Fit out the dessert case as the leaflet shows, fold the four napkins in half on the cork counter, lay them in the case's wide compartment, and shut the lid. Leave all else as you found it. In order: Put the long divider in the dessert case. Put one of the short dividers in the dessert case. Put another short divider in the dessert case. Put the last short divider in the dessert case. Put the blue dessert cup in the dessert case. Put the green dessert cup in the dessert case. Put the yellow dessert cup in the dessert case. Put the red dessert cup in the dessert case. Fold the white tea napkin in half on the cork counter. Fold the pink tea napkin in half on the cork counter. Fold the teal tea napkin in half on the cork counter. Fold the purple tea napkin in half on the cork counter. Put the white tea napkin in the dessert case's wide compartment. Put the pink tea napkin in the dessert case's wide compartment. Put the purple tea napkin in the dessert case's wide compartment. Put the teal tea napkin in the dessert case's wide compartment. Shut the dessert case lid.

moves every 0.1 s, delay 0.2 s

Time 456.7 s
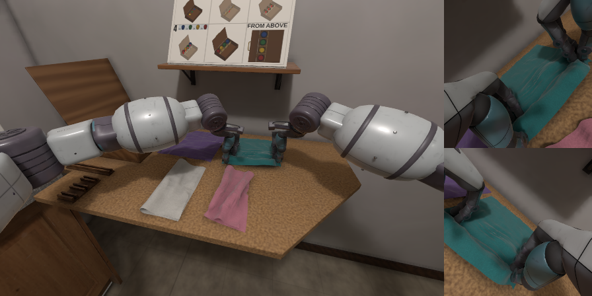C532 R553598393501600500499500600000t521548654i530565656m505561655e633559284 L506603400498600500458500409028t521470653i530423654m506421654e392554325 E510532

Lt501491499i500501500m500501500
Lt501487498i500504500m500503500
Lt501486497i500505499
Lt501486497i500505499m500503499
Lt501488497m500503499
hold
Lt501492499i500501500
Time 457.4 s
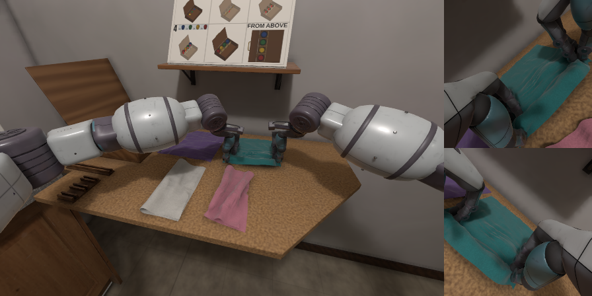C532 R553598393501600500499500600000t521548654i530565656m505561655e633559284 L506603400498600501458500409017t521463652i530428653m506424653e392554325 E510532

Li500501500m500501500
Lt500497500i500501500m500501500
Li500502500m500502500
Lt500497499m500502500
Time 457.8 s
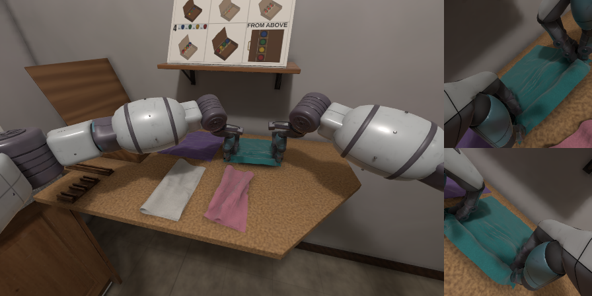C532 R553599393501600500499500600000t521548654i530565656m505561655e633559284 L506604401499600501458501409007t522455651i530430652m506426653e392554325 E510532

Lt500497499i500502500m500502500
Lt500496499m500502500
Li500502500
hold
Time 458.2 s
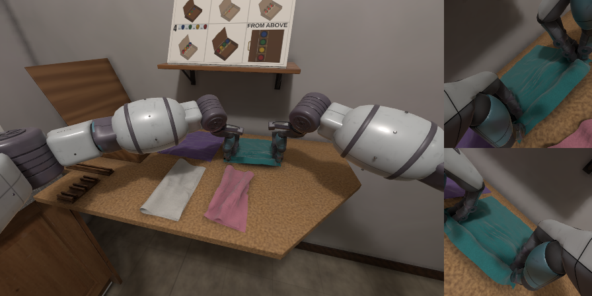C532 R553599393501600500499500600000t521548654i530565656m505561655e633559284 L507604401499600501458501409004t522454651i530432653m506428653e392554325 E510532

Lt500498500i500502500m500501500
Lt500497500
Lm500502500
Lt501495499i500504499m500502500
Lt501494499m500503500
L500503500i499505499
L500502500t500493498i499506498
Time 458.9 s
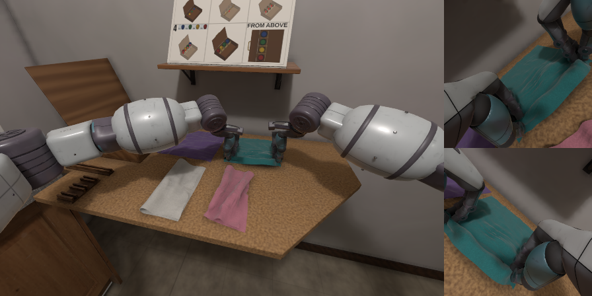C532 R553599393501600500499500600000t521548654i530565656m505561655e633559284 L507603401499600502458501409000t522451651i530433653m506431653e392555325 E510532

L500501500i499507498m500502500
R501499500 L499499500t501492498
R502498499 L498495499
R503496497 L498491498499500500500i500508498m500502500
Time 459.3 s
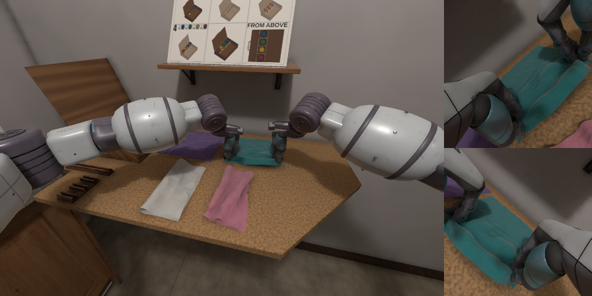C532 R553599393501600500499500600000t521548654i530565656m505561655e633559284 L507603400499600501458501409000t522451651i529433654m506434653e392554325 E510532

R504496496 L498487497t501491497
R504495495500500501500 L498487497499500499500i500509497
R503494494 L498487495t501490497m500502499
R502492491 L497488493
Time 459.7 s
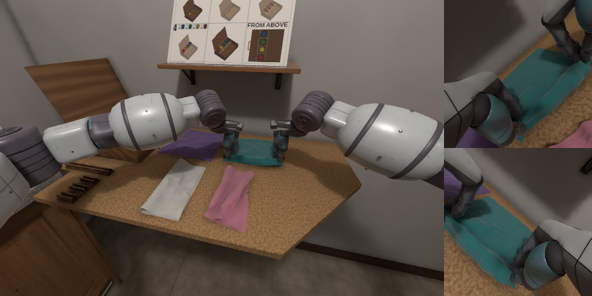C532 R554597392501600500499500600000t521548654i530565655m505561655e634558283 L506600400499600501458500409000t522451652i530433654m506436653e392553325 E510532

R500491489 L496488490
R499490486e506493495 L495489487i499509497
R498491485e506492494 L495490486e492492497
R499492484 L495492485i500510497
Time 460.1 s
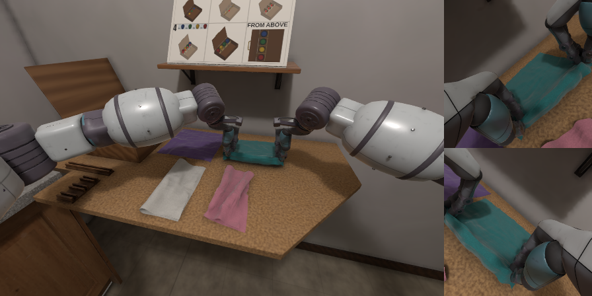C532 R554594388500600500499500600000t521548654i530565655m506561655e636558281 L505595396500600500458500409000t522450652i530433654m506437653e390551324 E510532

R499495483 L495494484
R499498482 L495498482t501490497
R498499482 L495498483i499510496m500502500
R498498482 L495498483
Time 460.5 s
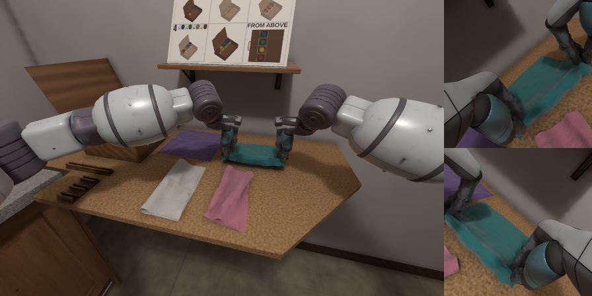C532 R553591381500600500499500600000t521548654i530565655m506561655e638556279 L504592390500600500458500409000t522450652i531433655m506437653e386549322 E510532

R498498484 L495498485
R499499488 L496500489
R500500493 L497500494t501490497i499511496
R501500498
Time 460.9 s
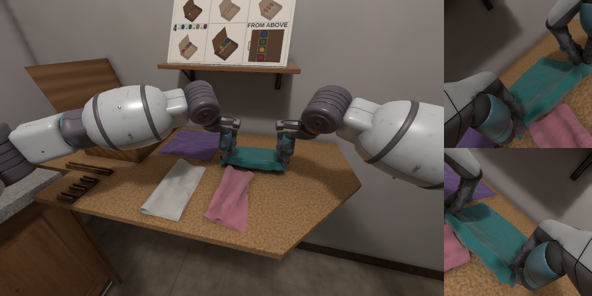C532 R551590375500600500499500600000t521548654i530565655m506561655e641556276 L503591383500600500458500409000t522450652i530433655m506437653e383549320 E510532

hold
Lm501503499
Lt501489496
R502499502 L499500502
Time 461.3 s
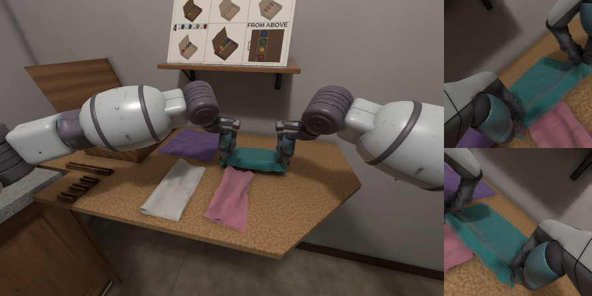C532 R551590373500600500499500600000t521548654i530565655m506561655e641556275 L502591382500600500458500409000t522450652i530433655m505437653e382550320 E510532

R502499504 L499500504
R502498509500499499500 L500500508500499500500e503496502
R502498514500498499500 L500499513500498500500
R502497517500498500500e495495507 L500499516
R502497518500498500500 L501499517500498500500
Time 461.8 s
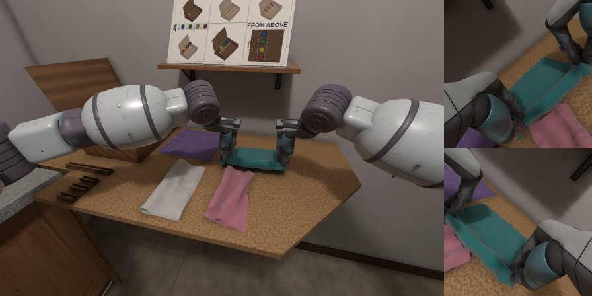C532 R551589376500600500498500600000t521548654i530565655m506561655e641556276 L503590384500600500459500409000t522450652i530433655m506437654e383549320 E510532

R502496518500498500500 L501498516
R502497518500498500500 L502498516500498500500
R502497518500498500500 L502499516
R502499517 L502501516
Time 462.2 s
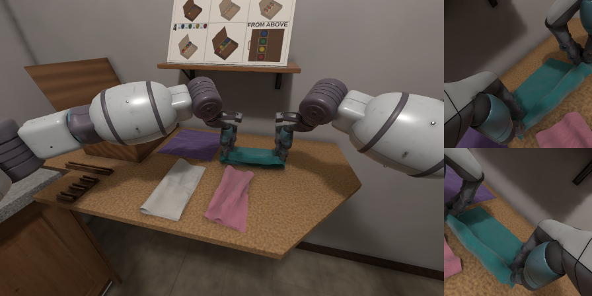C532 R552588383500600500495500600000t521548654i530564655m506561655e638554279 L503589390500600500461500408000t522450652i530433655m506437654e386548322 E510532

R502502517 L502502515
R502504516 L501504514
R502506516 L501505513501499500500e506499503
R503506515 L501506513
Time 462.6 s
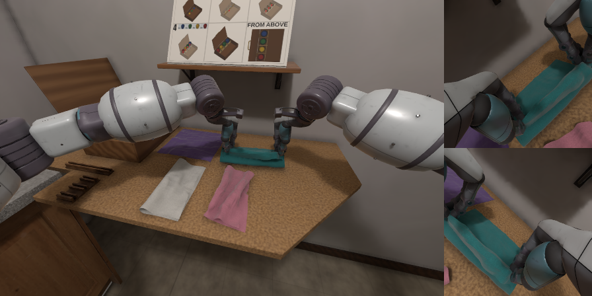C532 R552588390500600499493501600000t521548654i530564655m506561655e635554283 L504590396500600499462499408000t522450652i530433655m506437654e389549324 E510532

R503507515 L502505513
R502508514e495500505 L502506513500500500500
R502508513 L502506512
R502508512 L501507510
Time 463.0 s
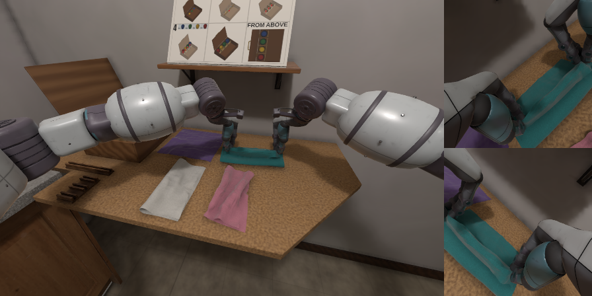C532 R553590395500600499493501600000t521548654i530564655m506561655e632555285 L505592401500600500462500407000t522450652i530433655m506437654e392549325 E510532

R502510510 L501507508
R501511508 L500508508
R501510508 L501509507
R502510508 L501509507
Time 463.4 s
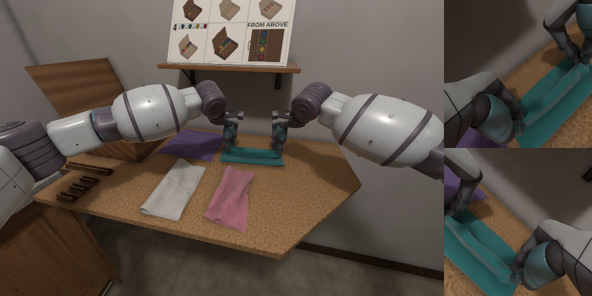C532 R554594401500600499494501600000t521548654i530564655m506561655e630556287 L506595406500600500462499407000t522450652i530433655m506437654e394550326 E510532

R502508507 L501507506
R501506505 L500505505
R501503503 L500502503
L500501501
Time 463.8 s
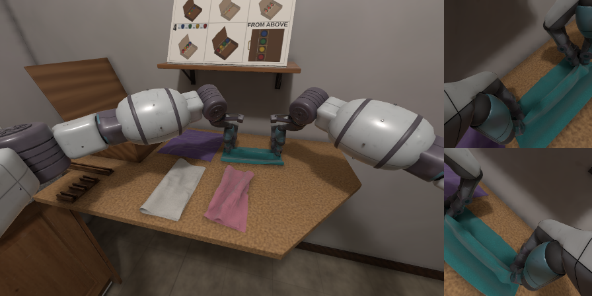C532 R554598404500600499494501600000t521548654i530564655m506561655e629558288 L506598408500600500462500407000t522450652i530433655m506437654e396552326 E510532

hold
R500500500
hold
Rt502515495i499489496m501497498 Lt501492497i499509497m500501499
Rt501503498i500501499m500507500 Lt500502500i500499499m500492501
Rt501490499i500514500m500511498 Lt500513501i500486501m499483501
Rt501486500i500515500m500518501 Lt500517501i500483501m500483501
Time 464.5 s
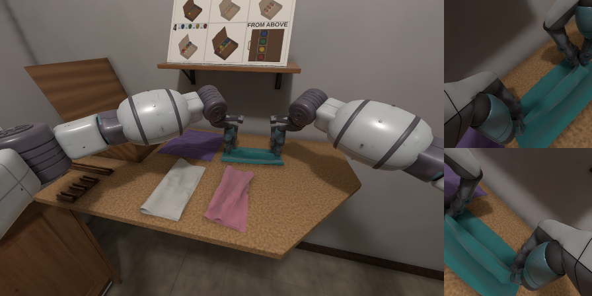C532 R554599404500600500494500600000t521547654i530564655m506561655e628559289 L506599409500600500462500407000t522450652i530433655m506437653e396553327 E510532

Rt500485500i500518500m500515500 Lt500516501i500486500m500487500
Rt500492500i500511499m500512501 Lt500508500m500494500
Ri500505499 Li500499499
hold
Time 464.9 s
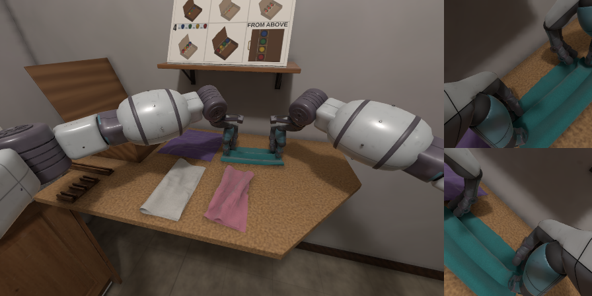C532 R554599404500600500494500600022t522535654i530578655m506578654e628559288 L506599409500600500462500407026t522465653i530418656m506419654e396553327 E510532

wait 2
L500500499
hold
R500500499
L500500499
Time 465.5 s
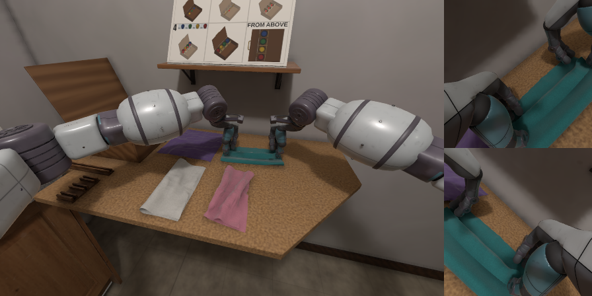C532 R554599404500600500494500600030t522533653i530583654m506584654e628559288 L506599409500600500462500407030t522468653i530417655m506417654e396553327 E510532

R500500499
R500500499 L500500499
R500499498501499500500t500496500i500504500m500503500 L499498498t500504500i500496500m500496500
R500497497502499500500t500493500i500507500m500507500 L499496497502500499500t500507500i500493500m500492500
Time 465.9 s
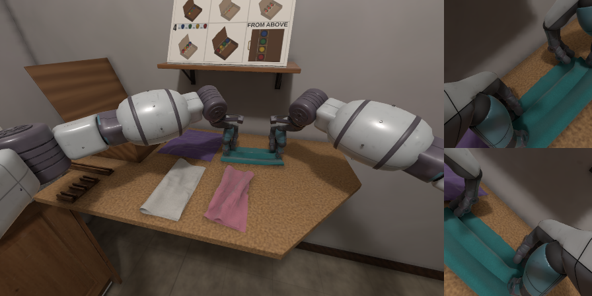C532 R554599404500600500494500600030t522533653i530583654m506584654e628559288 L506599408500600500462500407030t522468653i530417655m506417654e396553327 E510532

R500493495503500500500t500493500i500507500 L499493496503500499500i500493500e493496497
R499489493505500500500 L499490494504500498500e491495496
R499487492506500500500 L499487492505500498500
R499487492506500501500 L498487492506500498500
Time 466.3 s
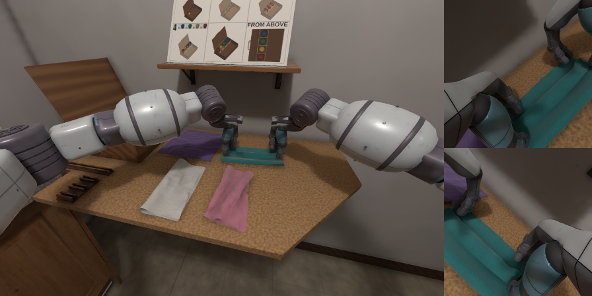C532 R554597403500600502493498600042t521527653i530589654m506589654e630559287 L506598407501600502462502407042t522473653i530411655m506410654e394552326 E510532

R499487492506500501500 L498487492506500498500
R499487493506500501500 L499486493506500497500
R499488493505500500500 L499488493505500497500
R500490494504500500500 L499490495504500498500
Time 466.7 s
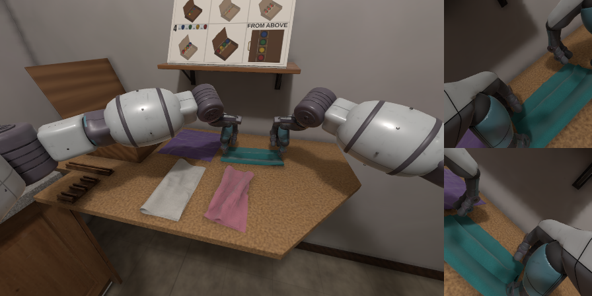C532 R554592400499599511493489599045t521525653i530591654m506591654e634559283 L505593405504599510463511408045t522474653i530409655m506409654e390552324 E510532

R500493496503500500500e505495496 L499494496
Re503496498 L499497499501500500500
L500500500
hold
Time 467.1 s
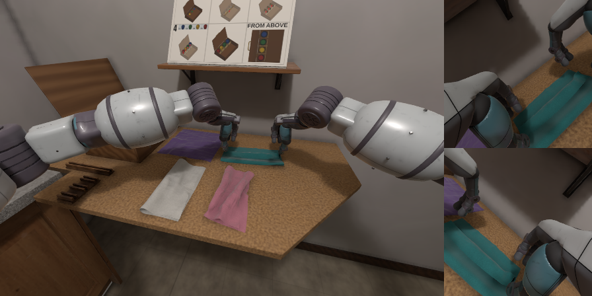C532 R554588398499598517493483598045t521525653i530591654m506591654e636558281 L505588403507599516463517409045t522474653i530409655m506409654e387551322 E510532

hold
R500501500499500500500t500504500i500497500m500496500 L500502500499499500500t500496500i500504500m500503500
R500503499498501500500t500508500i500494500m500493500 L500504500498499501500t500493500i500507500m500507500
R500506499497502500500t500511500i500491500m500490500 L500506501497498501500t500490500i500510500m500510500
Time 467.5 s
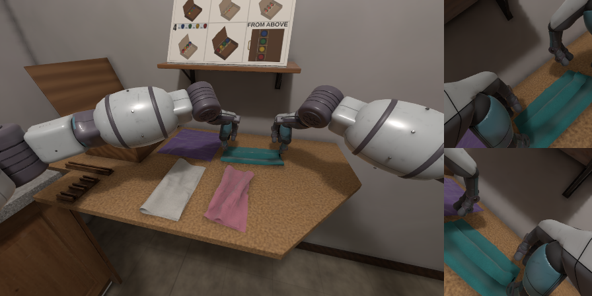C532 R554588398499598517493483598045t521525653i530591654m506591654e637557281 L505588402506598516463517409045t522474653i530409655m506409654e386551322 E510532

R500508500496502500500t500511500i500489500m500489500 L500507502497497502500t500490500i500511500m500511500
R501508500496502499500t500503500i500495500m500499500 L500508502497496502500t500491500i500506500m500506500e507495504
R501507499496502499500t500503499m500499499 L500507501497497502500t500498500i500506500m500505500e508497504
R500507498496503499500t500499500i500499500m500498500 L500506501496497502500t500498500m500504500e506499503
